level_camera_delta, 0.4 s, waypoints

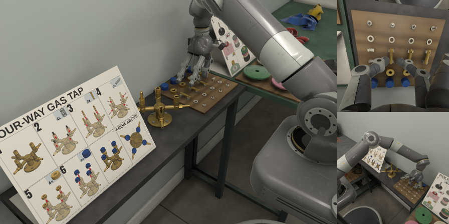R 139 668 1128, 4 99 -15, -61 -9 -78, 18, tips 0 -22 176, 30 125 157, 0 19 178, -30 125 157. Base. Camera 727, 0 61 79, 100 0 0

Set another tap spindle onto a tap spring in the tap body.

R501523502500501500500t500500500i500500500m500500500r500500500 B500500500
